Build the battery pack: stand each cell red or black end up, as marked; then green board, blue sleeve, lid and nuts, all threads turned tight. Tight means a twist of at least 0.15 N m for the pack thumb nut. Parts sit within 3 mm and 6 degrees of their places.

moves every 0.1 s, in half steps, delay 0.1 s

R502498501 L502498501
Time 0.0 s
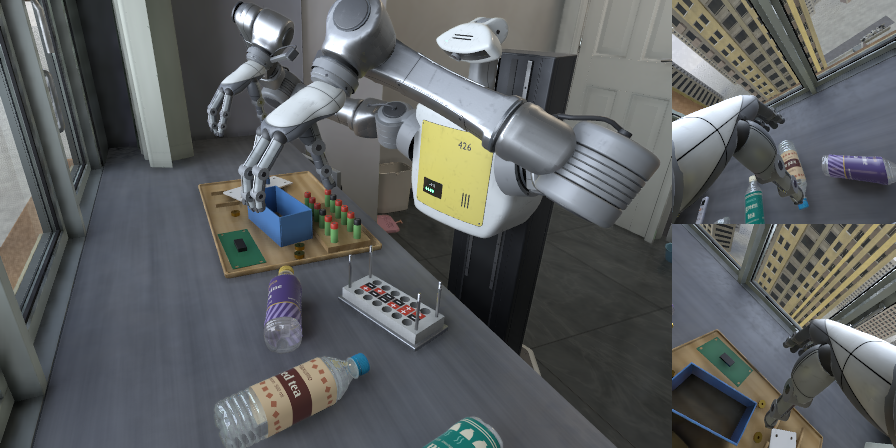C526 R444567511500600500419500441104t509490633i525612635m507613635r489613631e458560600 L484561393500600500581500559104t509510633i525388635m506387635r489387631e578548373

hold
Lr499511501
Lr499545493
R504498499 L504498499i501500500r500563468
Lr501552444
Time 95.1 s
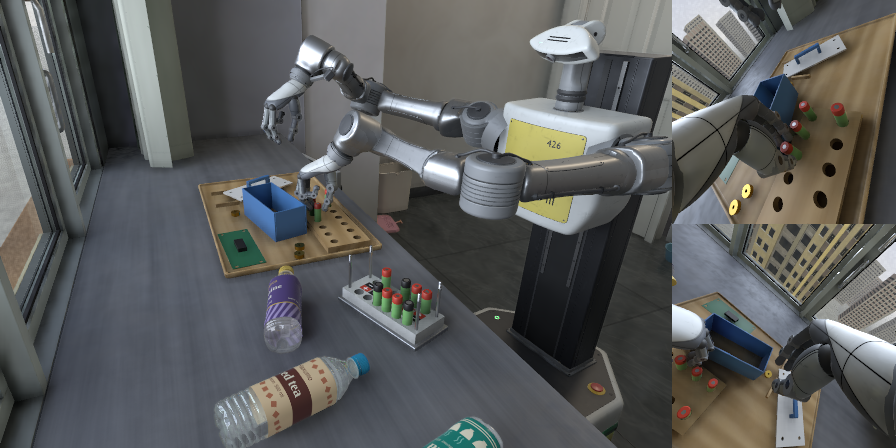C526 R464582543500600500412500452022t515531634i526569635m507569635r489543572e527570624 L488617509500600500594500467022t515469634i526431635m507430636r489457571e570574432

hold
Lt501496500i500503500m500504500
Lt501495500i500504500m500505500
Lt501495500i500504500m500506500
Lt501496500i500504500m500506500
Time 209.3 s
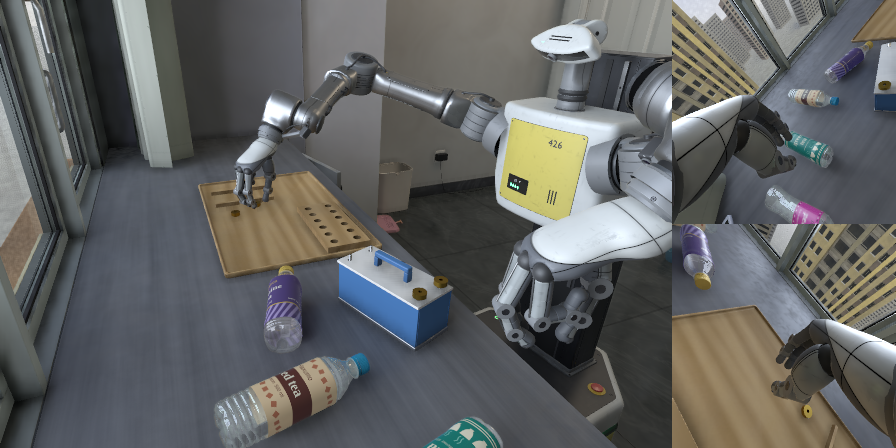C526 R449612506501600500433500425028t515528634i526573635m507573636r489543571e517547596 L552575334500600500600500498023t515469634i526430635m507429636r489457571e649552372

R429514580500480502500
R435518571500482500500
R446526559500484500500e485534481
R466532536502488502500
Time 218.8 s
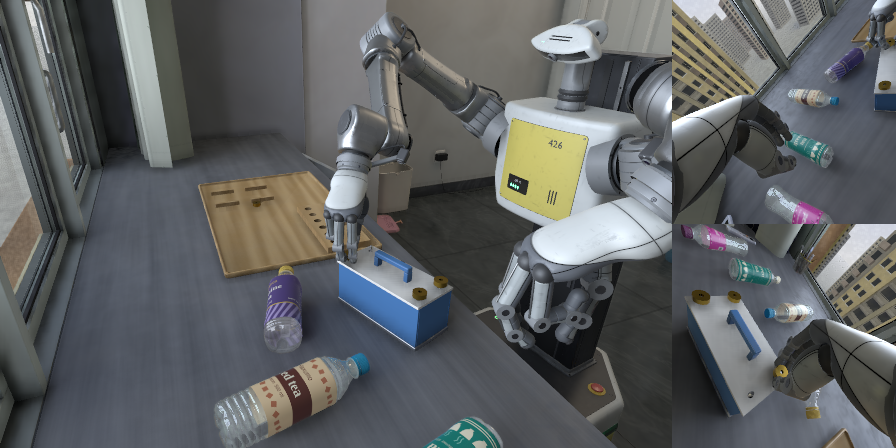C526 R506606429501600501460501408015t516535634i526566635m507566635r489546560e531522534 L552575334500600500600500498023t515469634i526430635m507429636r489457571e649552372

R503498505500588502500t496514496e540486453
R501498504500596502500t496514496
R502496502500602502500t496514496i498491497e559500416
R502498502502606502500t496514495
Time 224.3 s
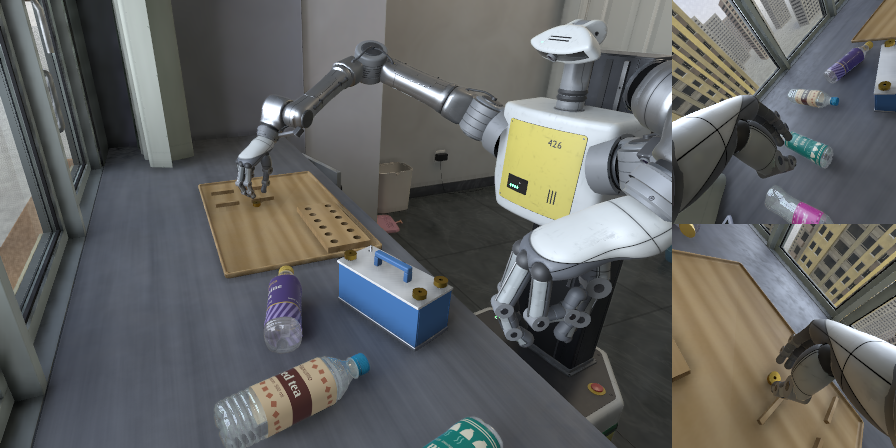C526 R443620541500600500433500426029t515528634i526573635m507573635r489543571e526541612 L552575334500600500600500498023t515469634i526430635m507429636r489457571e649552372

R502502502
hold
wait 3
R500498498
R501498496
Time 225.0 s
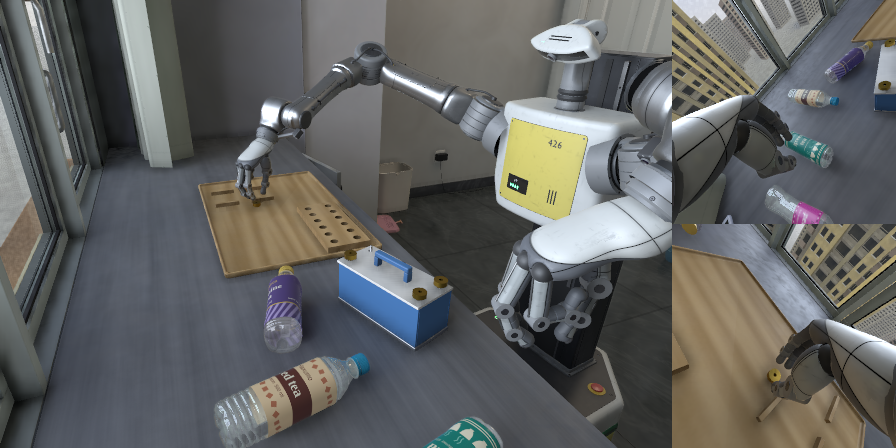C526 R443621541500600500433500425029t515528634i526573635m507573635r489543571e526542612 L552575334500600500600500498023t515469634i526430635m507429636r489457571e649552372

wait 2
R502498500
hold
R502504500
R500518500
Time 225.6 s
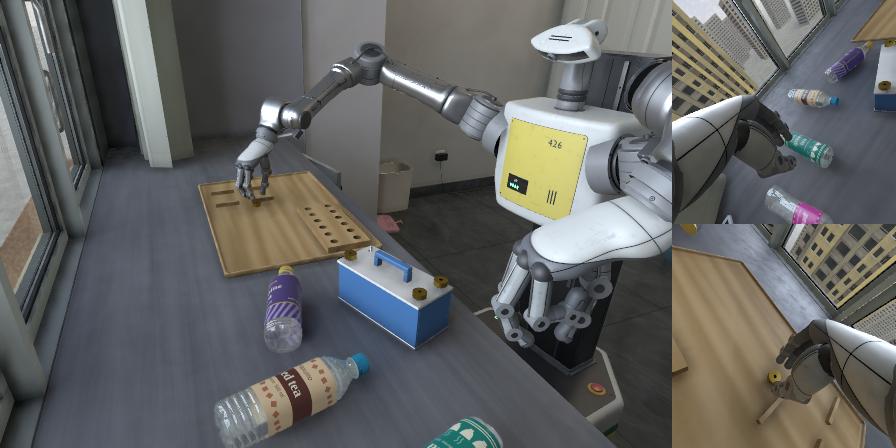C526 R443621541500600500433500425029t515528634i526573635m507573635r489543571e525542611 L552575334500600500600500498023t515469634i526430635m507429636r489457571e649552372

R500528500
R500530500
R500522500500498502500
R502508500
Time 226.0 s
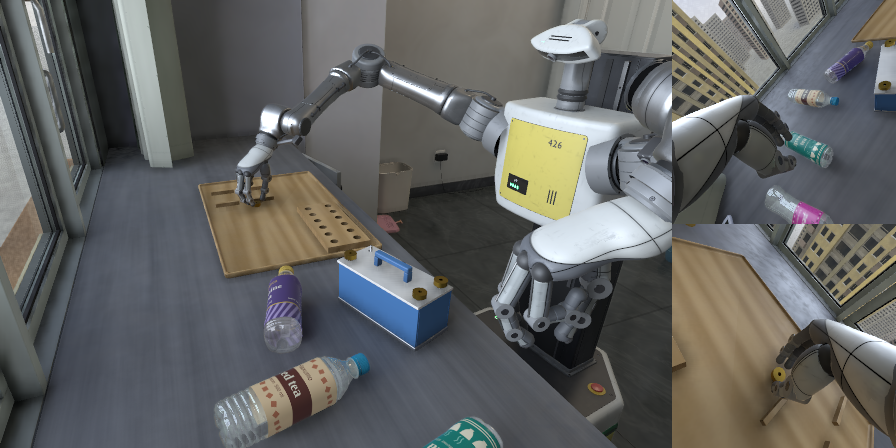C526 R443627540500600500433500425029t515528634i526573635m507573635r489543571e524544610 L552575334500600500600500498023t515469634i526430635m507429636r489457571e649552372

hold
hold
hold
Rt500503500i500497500m500497500
Rt501505500i500495500m500495500
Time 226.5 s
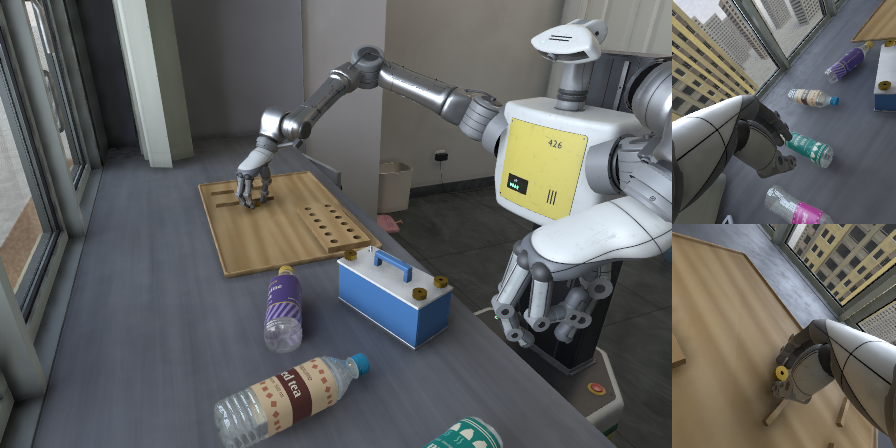C526 R443628540500600500434500425028t515528634i526573635m507573635r489543571e524545610 L552575334500600500600500498023t515469634i526430635m507429636r489457571e649552372

Rt501505500i500495500m500495500
Rt501504500i500495500m500495500
Rt501504500i500495500m500495500
Rt500502500i500499500m500499500
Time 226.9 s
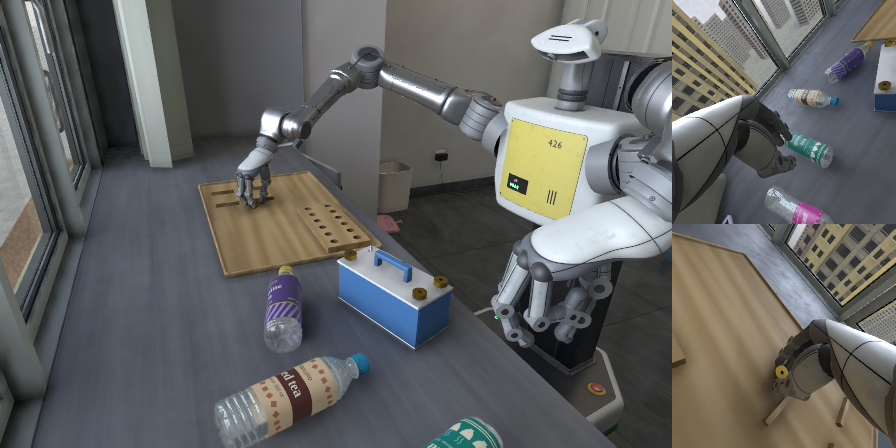C526 R443628540500600500434500425019t516532635i526567636m507567636r489543571e524545610 L552575334500600500600500498023t515469634i526430635m507429636r489457571e649552372

Rt501508498i499498499m500497498r500500499
Rt501514496i499495498m500495497r500500497
R502492500t502516495i499493498m499493497
R505474497t501515495i499493497r500500497
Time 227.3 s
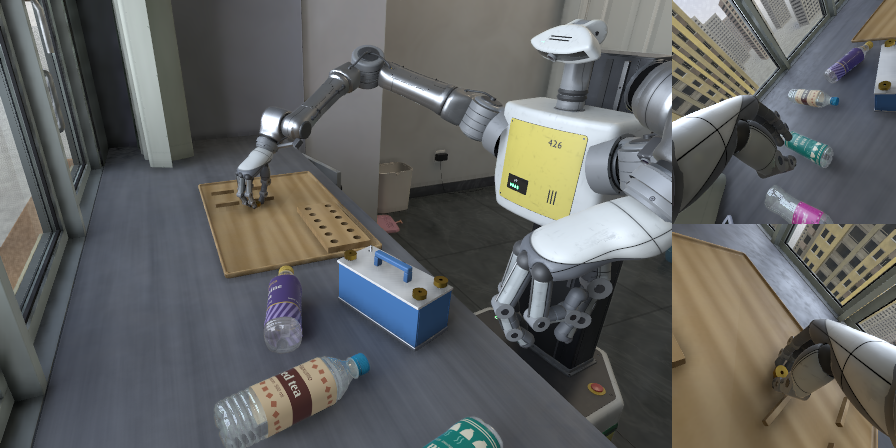C526 R443628540500600500434500425016t516534634i526567635m507567635r489544569e524545610 L552575334500600500600500498023t515469634i526430635m507429636r489457571e649552372

R513460484500492500500t501515495i499491497m499492497r500500497
R532462460502478500500t501514496r500500497e498488487
R547472438502468500500t501514496r500501497e492490478
R553480427500464500500t501514496r500501497e489498475
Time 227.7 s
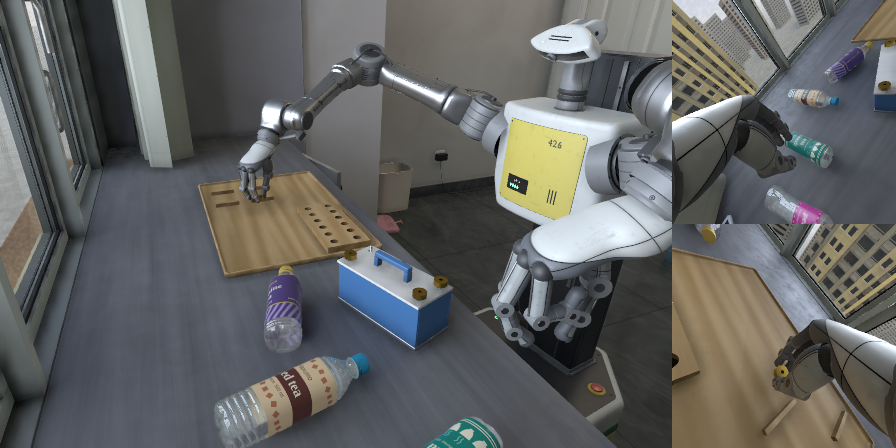C526 R447621535499600500442500418015t516535634i526565635m506567635r489544566e525543610 L552575334500600500600500498023t515469634i526430635m507429636r489457571e649552372

R553480427498464498500t501515496i498493498r500501497e487504475
R555480427500462498500t501515496r500501497e483504470
R555482427500462500500t501515495e482504468
R555482429500462500500t501514495r500501498e481506464
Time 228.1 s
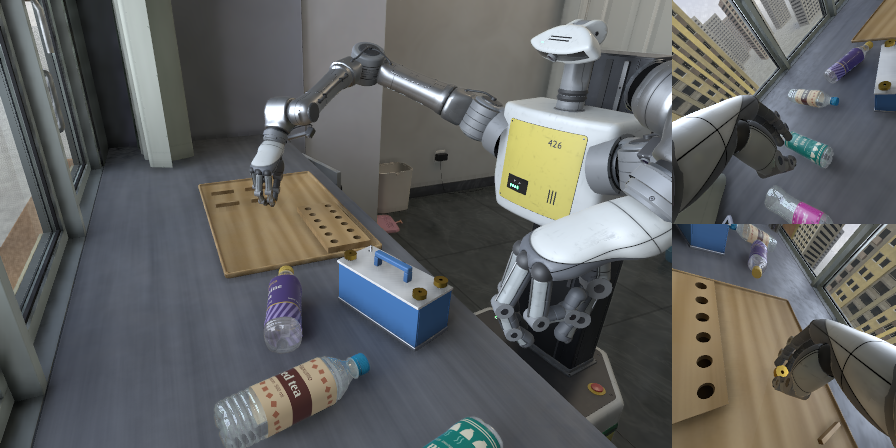C526 R458617519499600501467500406015t516535634i526566635m506566635r489545562e523542606 L552575334500600500600500498023t515469634i526430635m507429636r489457571e649552372

R555482429498464498500t500514496r500501499e481506460
R555482427498464498500t500514496
R553480427500462500500t500514496
R553480429500462500500t500515496
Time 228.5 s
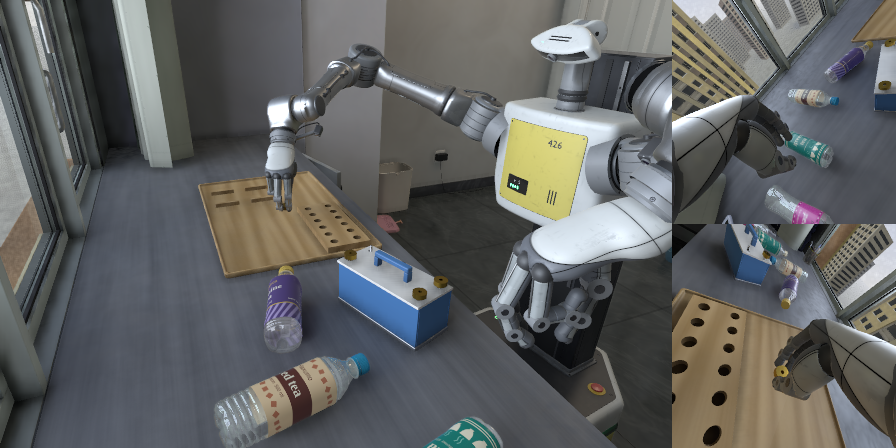C526 R470614503499600500493500400015t516535634i526566635m506566635r489546560e520542598 L552575334500600500600500498023t515469634i526430635m507429636r489457571e649552372

R555482429498464498500t500515496m501492497e481506443
R555484429498464498500t500515496e481506439
R553482429500462500500t500515495e482508435
R553482429500462500500t500515495e483510429
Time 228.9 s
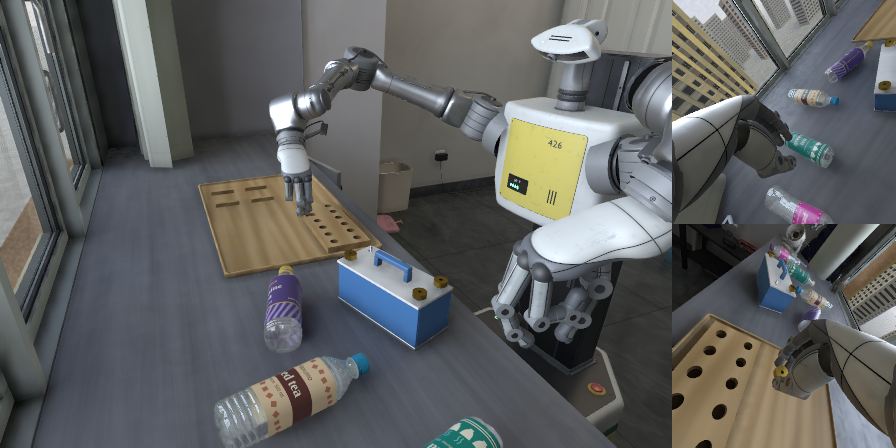C526 R481610487500600500521500402015t516535634i526566635m507567635r489546560e516543588 L552575334500600500600500498023t515469634i526430635m507429636r489457571e649552372

R553480429500464500500t500515495e486512428
R555480429500464500500t500515495e488512424
R555482429498464500500t500515495e491512421
R555482429498462500500t500515495e494512415
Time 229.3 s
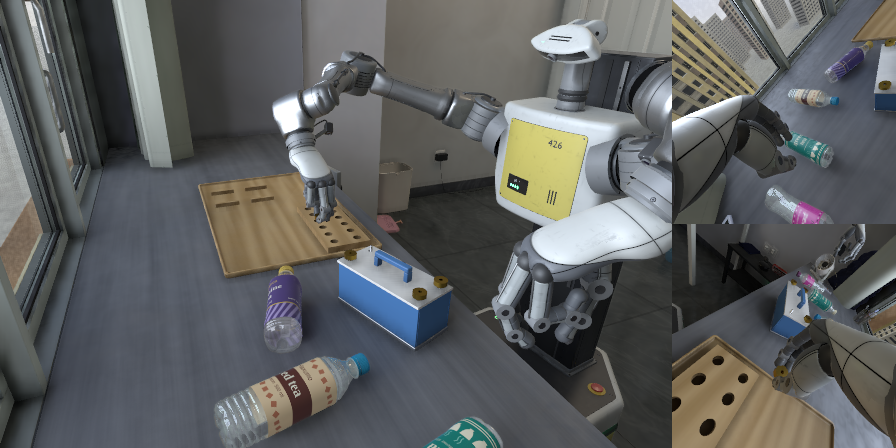C526 R492607472499600501547501412015t516535634i526566635m507567635r489546560e513544573 L552575334500600500600500498023t515469634i526430635m507429636r489457571e649552372

R553482429500462500500t500515496e497516410
R553482429500464500500t500515496e502514407
R552482431500464500500t500515496e509514404
R554480431500464500500t500515495e515512401
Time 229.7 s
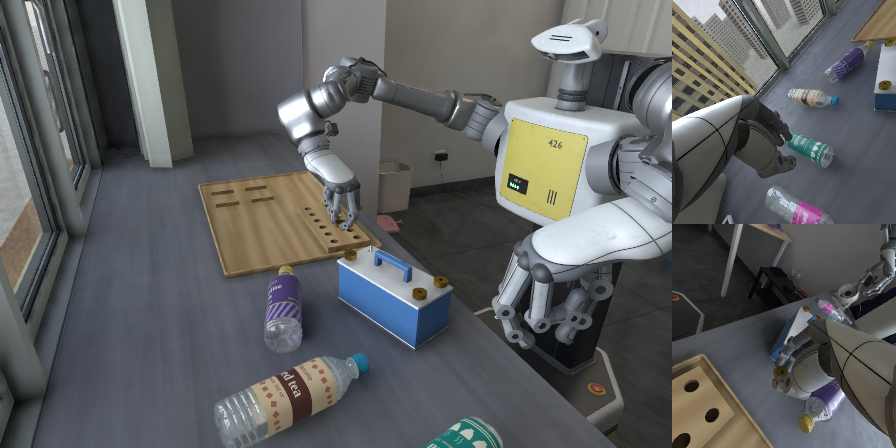C526 R503603456499600500570501428015t516535634i526566635m507567635r489546560e513546556 L552575334500600500600500498023t515469634i526430635m507429636r489457571e649552372

R554482431500464500500t500515495e522512398
R550482434500466500500t500515495e526514397
R543490445498470500500t500515495e526516409
R529506467498482500500t500515495
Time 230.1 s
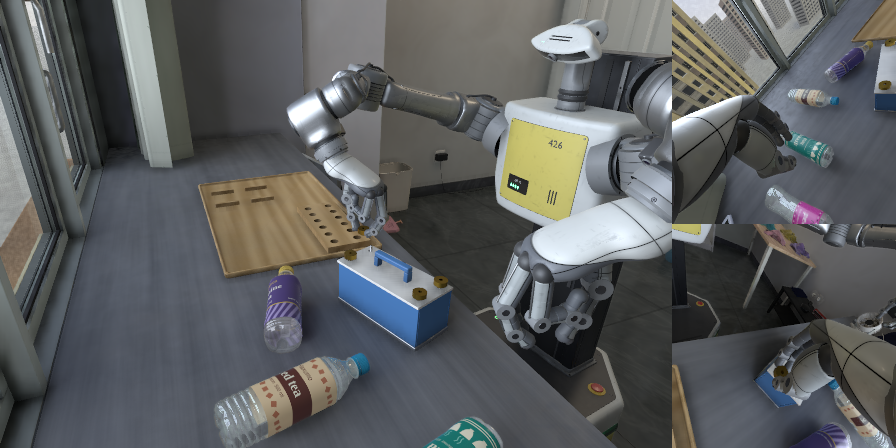C526 R515600440500600500587500451015t516535634i526566635m507567635r489546560e519549531 L552575334500600500600500498023t515469634i526430635m507429636r489457571e649552372

R513514484500492500500t500515495
Rt500515495
R502502502t500515496
Rt500515496
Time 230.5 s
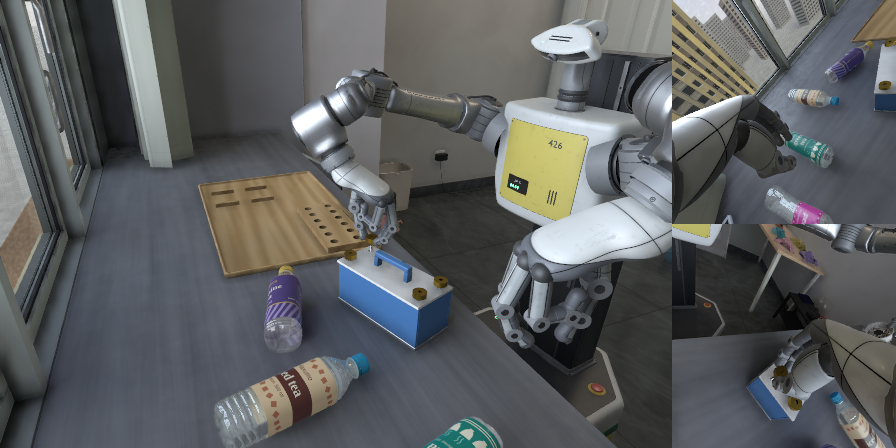C526 R517602437500600500589500454015t516535634i526566635m507567635r489546560e520550528 L552575334500600500600500498023t515469634i526430635m507429636r489457571e649552372

Rt500515496
Rt500515495
Rt500515495
R501498504t500515495
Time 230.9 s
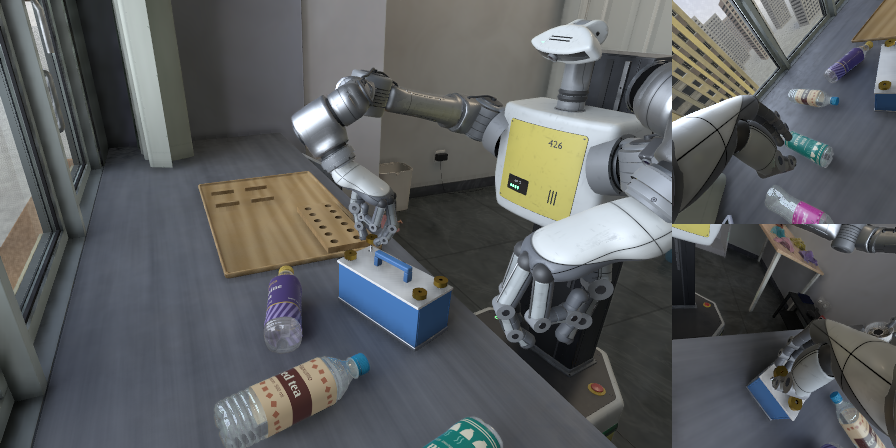C526 R517602437500600500589500454015t516535634i526566635m507567635r489546560e520550528 L552575334500600500600500498023t515469634i526430635m507429636r489457571e649552372

Rt499515495
R501498504t499515495
Rt499515495
Rt499515495
Rt499515495
R499500504t499515496
R499506506t499515496
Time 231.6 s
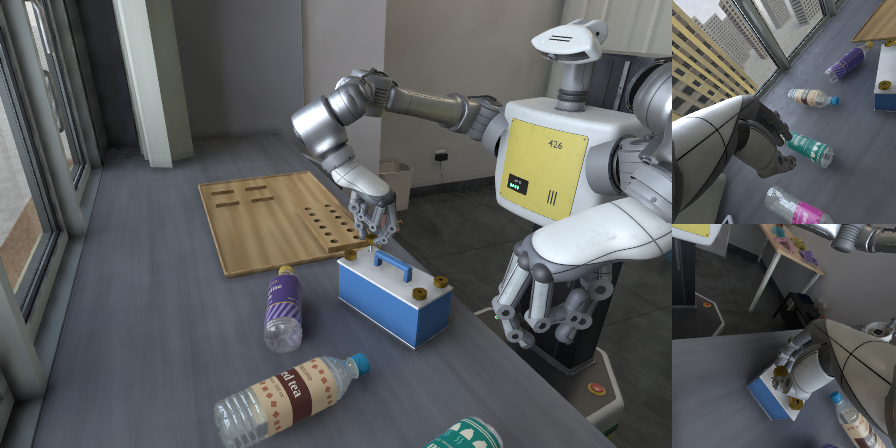C526 R517602438500600500589500454015t516535634i526566635m507567635r489546560e519550528 L552575334500600500600500498023t515469634i526430635m507429636r489457571e649552372

R501508504t499515495
R501506504t499515495
R502504502t499515495
R502506502t499515495
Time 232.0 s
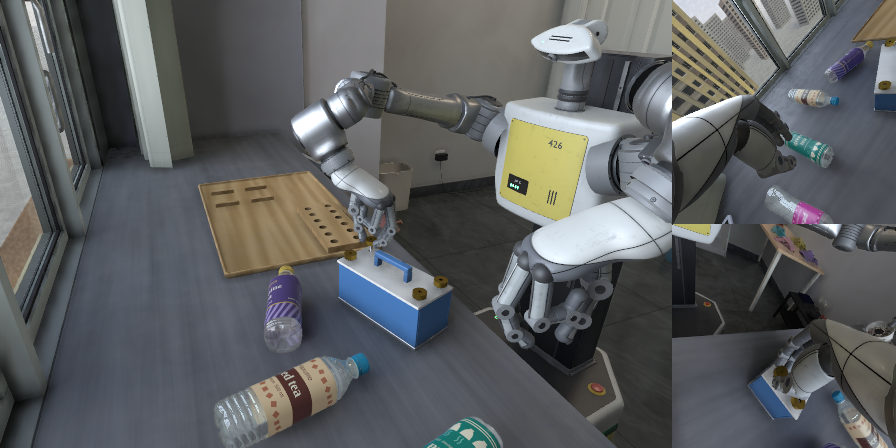C526 R516604438500600500589501454015t516535634i526566635m507567635r489546560e519551529 L552575334500600500600500498023t515469634i526430635m507429636r489457571e649552372

Rt499515495
Rt499515495
R501498504t499515495
Rt499515496
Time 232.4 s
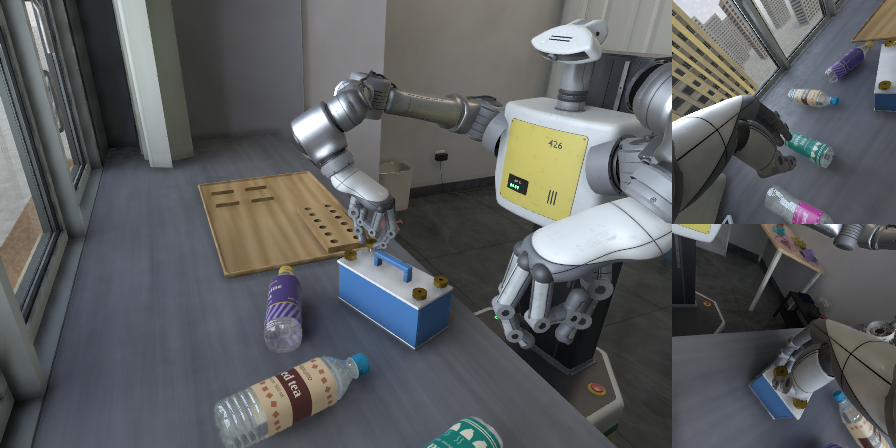C526 R516605438500600500589500454015t516535634i526566635m507567635r489546560e519552529 L552575334500600500600500498023t515469634i526430635m507429636r489457571e649552372

Rt499515496
Rt499515495e497520493
R502498502t499515495e493542496
R502498502500498500500t499515495e493554495
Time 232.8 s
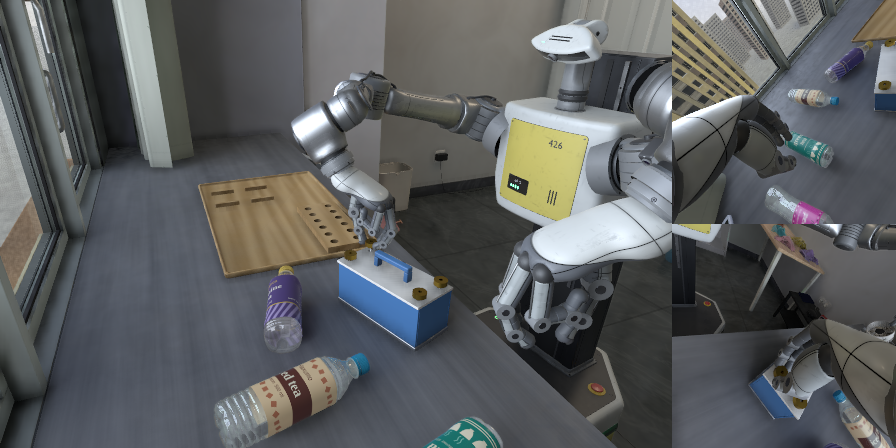C526 R516605438500600500589500454015t516535634i526566635m507567635r489546560e518553529 L552575334500600500600500498023t515469634i526430635m507429636r489457571e649552372

Rt499515495e494560491
Rt499515495e496560489
R502502502t499515495e500548490
R501508504t499515495e501528494
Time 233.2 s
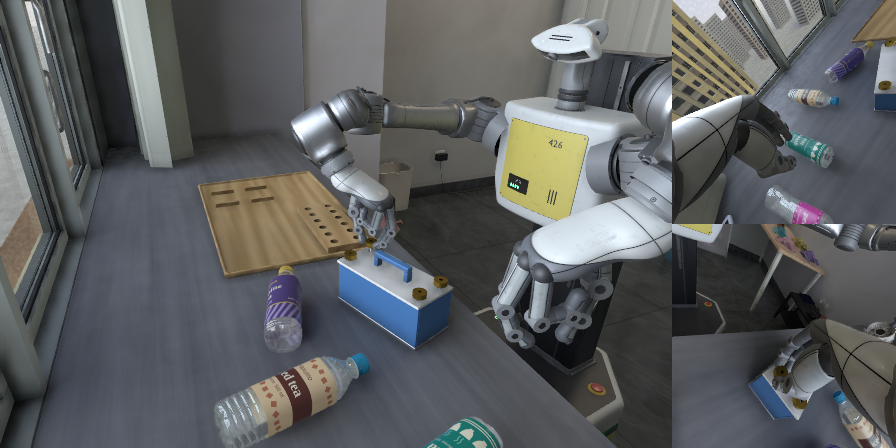C526 R516604438500600500589500455015t516535634i526566635m507567635r489546560e516564529 L552575334500600500600500498023t515469634i526430635m507429636r489457571e649552372

R501506504500524500500t499515495
R502502502500564502500t499514495
R501500504498594502500t499515495
R501498504498604502500t499514496e478472589
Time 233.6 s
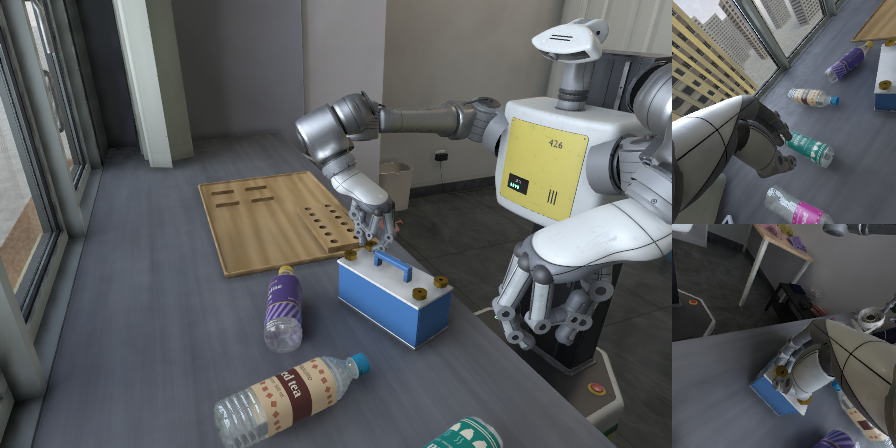C526 R517606438499600501572502430015t516535634i526566635m507567635r489546560e512567540 L552575334500600500600500498023t515469634i526430635m507429636r489457571e649552372

R501498504498604500500t499514496
R501498504498604500500t499514496
R503498505496604501500t499514495
R504498503498604502500t499514495
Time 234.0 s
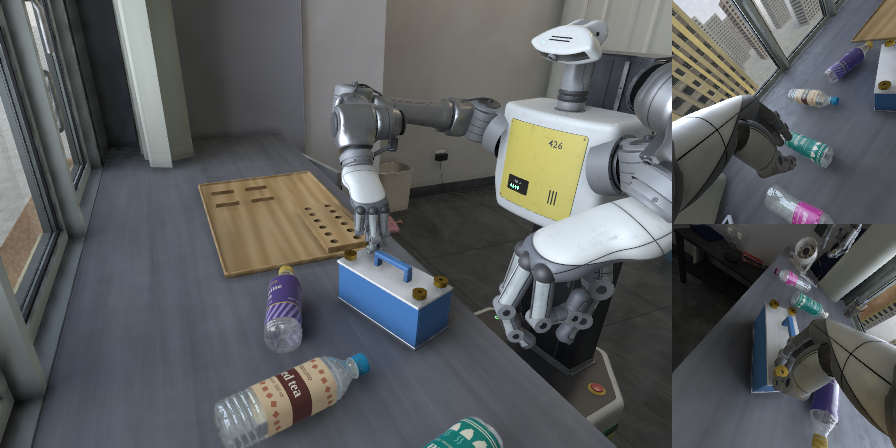C526 R517606438499600502513502401015t516535634i526566635m507567635r489546560e511560550 L552575334500600500600500498023t515469634i526430635m507429636r489457571e649552372

R504498503498604502500t499514495
R504498503498604502500t499514496m499491496
R502498502498606502500t499514496
R502498500500606502500t499514496e529476416
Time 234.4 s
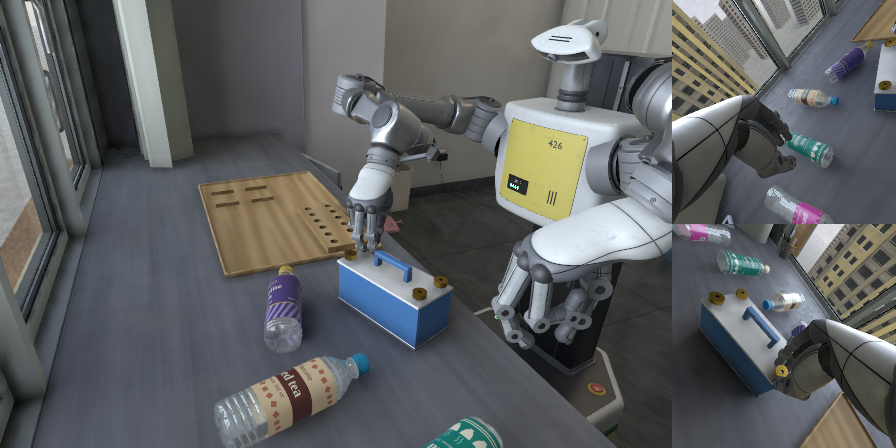C526 R517606438500600500441500419015t516535634i526566635m507567636r489546560e512556546 L552575334500600500600500498023t515469634i526430635m507429636r489457571e649552372

R502498500502606502500t499514496e541462406
R500498502502604500500t499514496
R500498502502604500500t499514496e554470403
R502498502502604502500t499514496e572442402
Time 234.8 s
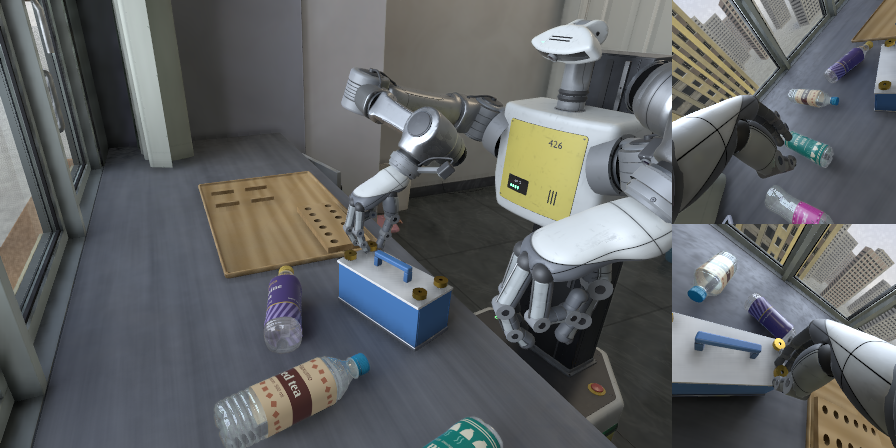C526 R517606437500600500401500483015t516535634i526566635m506566635r489546560e519550529 L552575334500600500600500498023t515469634i526430635m507429636r489457571e649552372

R502498502504604503500t499515495e593422400
R501498504502606502500t498515495e608428399
R499496504502606502500t498514495e605462400
R499496504502606502500t498514496e596502407
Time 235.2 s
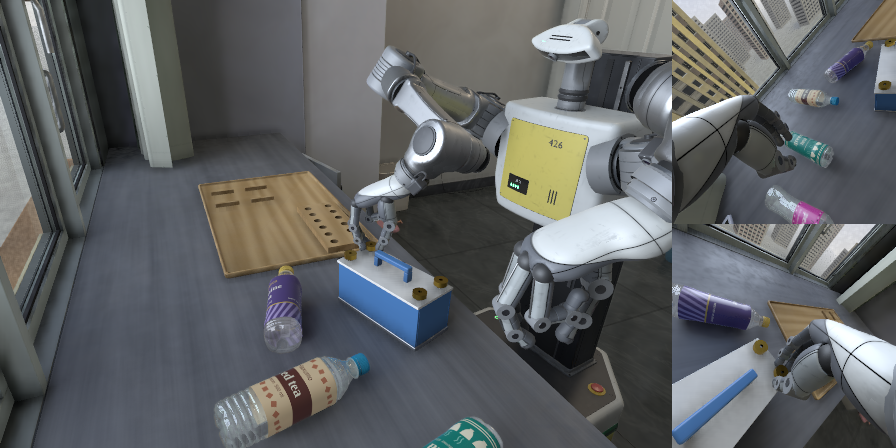C526 R517606437500600500417500556014t516535634i526566635m506566635r489546560e536536510 L552575334500600500600500498023t515469634i526430635m507429636r489457571e649552372

R501496504500582500500t498515495e570520426
R502496502500540500500t498515495
Rt498515495
Rt498514496
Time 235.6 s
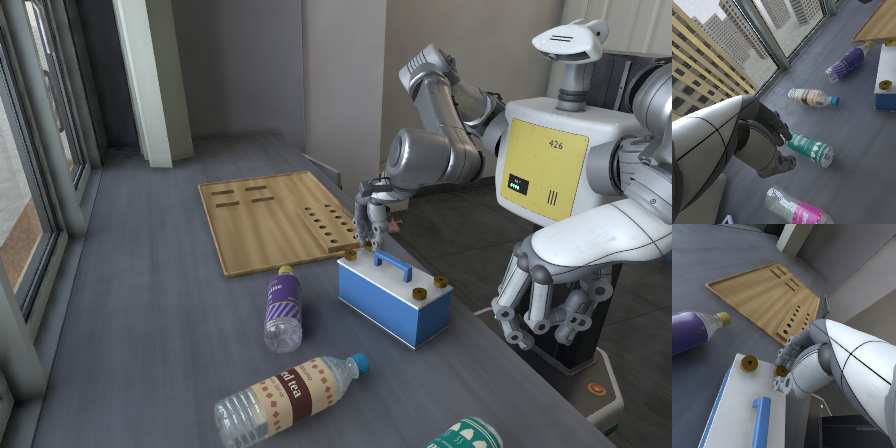C526 R517606437500600501460500592015t516535634i526565635m506566635r489546560e550536497 L552575334500600500600500498023t515469634i526430635m507429636r489457571e649552372

Rt497510497i498495498m501494498
Rt498512496i498494498m501493497 Le495488503
Rt498514496i498493498m500492497 Le498470508
Rt498515496i499492498 Le500460512
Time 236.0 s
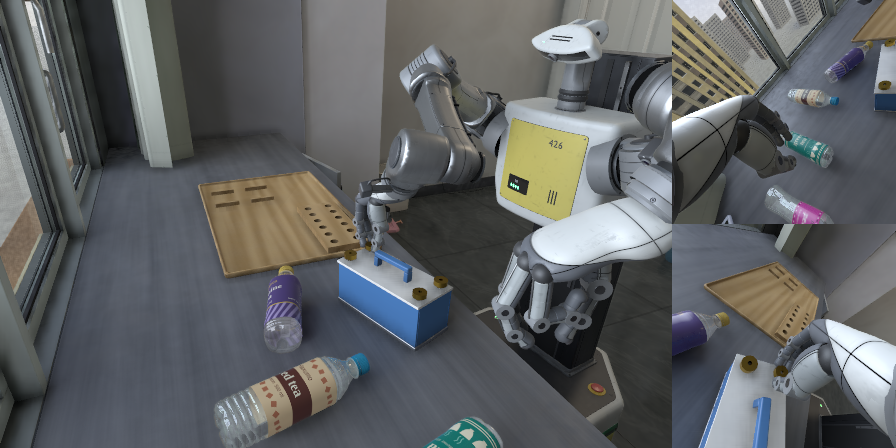C526 R517606437500600501460499592015t516535634i526566635m507567635r489546560e551536496 L552575334500600500600500498023t515469634i526430635m507429636r489457571e649551372

Rt498514496 Le496464511
Rt497512496i499493498m500493497 Le493464513
Rt497510497i498495498m500494498 Le491462515
Rt497510497 Le491462516
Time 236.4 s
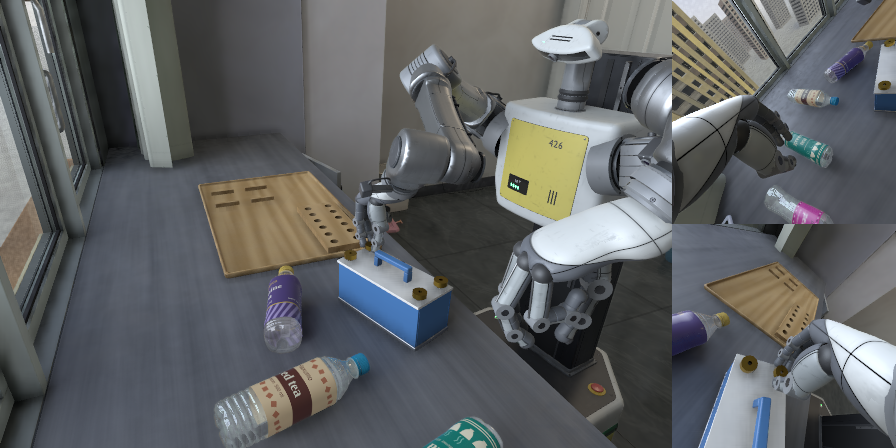C526 R517606437500600501460499592015t516535634i526566635m507567635r489546560e551537496 L552575334500600501600500498023t515469634i526430635m507429636r489457571e650543375

Rt497510497 Le487464516
Rt497511496i499493498m500493497 Le484464517
Rt497510497i499494498 Le482466517
Rt497510497 Le480466518
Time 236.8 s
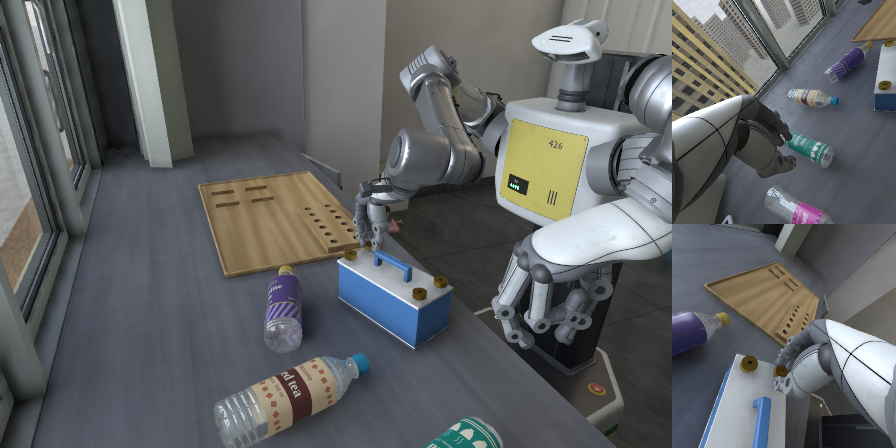C526 R517606437500600501460499592015t516535634i526566635m507567636r489546560e551537496 L552575334500600501600500498023t515469634i526430635m507429636r489457571e650534379

Rt497511497 Le478472516
Rt497512496i498493498
Rt497514496m500492497
Rt497514496
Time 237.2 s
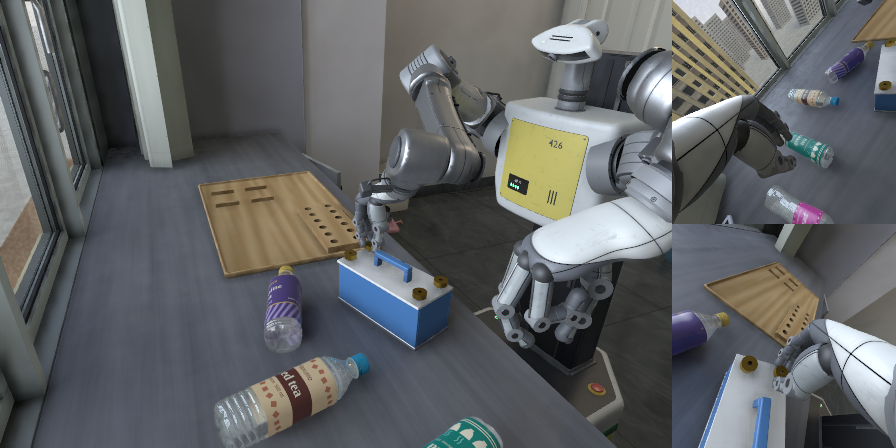C526 R517606437500600501460499592015t516535634i526566635m507567635r489546560e551536496 L552575334500600500600500498023t515469634i526430635m507429636r489457571e648528382

Rt497515496i499492498
Rt497514495
Rt498507498i499496499m500496498 L501498504500480500500t500502500i500497500m500498500
Rt500500499i499500500m500499500 L502498502500444500500
R501496504t500499500i499501500m500501500 L504496503498418500500i500498500e532472512
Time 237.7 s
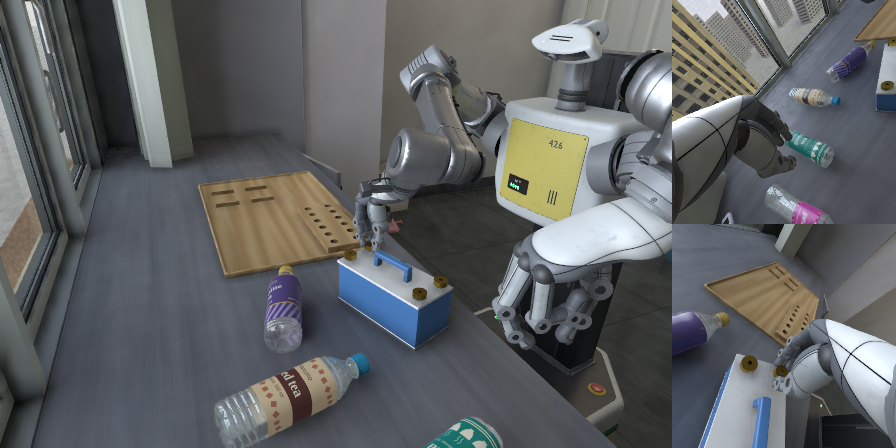C526 R517606437500600501460499592015t516535634i526566636m507567636r489546560e551536496 L552575334500600501600500503024t515470634i526429635m507429636r489457571e649527382

R501494504i500501500 L503496505498410500500e526488505
R502482502t500499500i500501500m500501500 L501498506498410502500e507504497
R502464502m500501500e515490495 L499498504498408502500e484506499
R496452507496494501500t499496500i500505500m500505500e519466506 L500496502498408502500
